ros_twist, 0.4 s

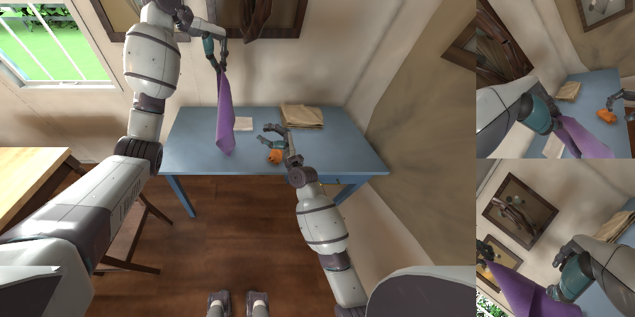R 651 -118 1071, 53 85 0, 84 -52 13, 44, tips 21 26 153, 30 90 155, 6 90 155. L 772 64 1301, 4 -19 -98, -64 75 -17, 0, tips 21 -42 155, 29 -61 154, 6 -61 154. Base. Head 0 50. Camera 103 0 1545, 64 0 -77, 0 -100 0

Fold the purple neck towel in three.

right_twist: {linear: {x: 0.000, y: 0.000, z: 0.000}, angular: {x: 0.00, y: 0.00, z: 0.00}}
right_gripper: {position: 0.044}
right_thumb: {thumb_x: 0.000, thumb_y: 0.000, thumb_z: 0.000}
right_index: {index_x: 0.000, index_y: 0.000, index_z: 0.000}
right_middle: {middle_x: 0.000, middle_y: 0.000, middle_z: 0.000}
left_twist: {linear: {x: 0.000, y: 0.000, z: 0.000}, angular: {x: 0.00, y: 0.00, z: 0.00}}
left_gripper: {position: 0.000}
left_thumb: {thumb_x: 0.000, thumb_y: 0.000, thumb_z: 0.000}
left_index: {index_x: 0.000, index_y: 0.000, index_z: 0.000}
left_middle: {middle_x: 0.000, middle_y: 0.000, middle_z: 0.000}
cmd_vel: {linear: {x: 0.000, y: 0.000}, angular: {z: 0.000}}
head: {pan: 0.00, tilt: 0.00}
